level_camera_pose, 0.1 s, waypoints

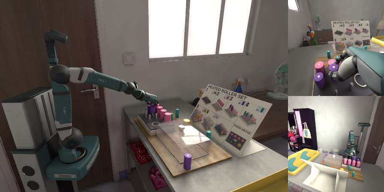R 49 398 1001, 15 76 63, 97 0 -23, 15, tips 15 26 124, 15 68 125, 6 45 63. Base. Camera 550, -1 32 95, 100 2 0
R512600500515576563597500477015t500500500i500500500m500500500 B500500500

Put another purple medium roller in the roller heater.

R512605500516576563597500476000t500509498i501491498
